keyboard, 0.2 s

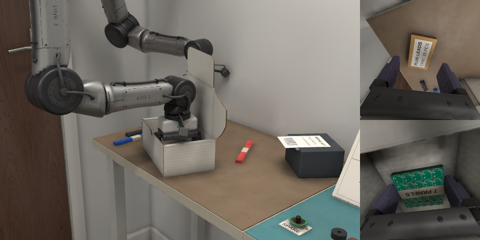R -5 459 1063, 0 100 0, -95 0 -32, 92. L 60 408 1381, 0 100 0, 19 0 -98, 76. Base. Camera 480, 0 32 95, 100 0 0

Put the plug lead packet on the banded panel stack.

R> r30 L> f21
